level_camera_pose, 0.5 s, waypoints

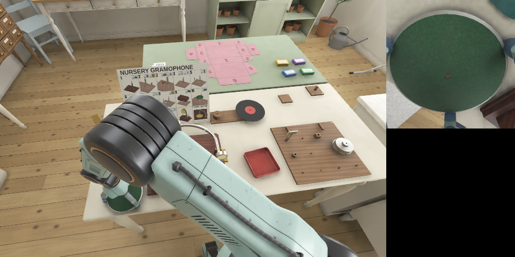R -276 749 220, 0 100 1, 93 0 36, 136, tips 0 -80 147, 65 36 147, -64 36 148. Base. Head -8 54. Camera 759, 0 81 59, 100 0 0
R431687305500600501593500536136t500500500i500500500m500500500 B500500500 E500500

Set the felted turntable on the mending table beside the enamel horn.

R431688305500600501593500536121t500520504i466483502m533485503 E499500
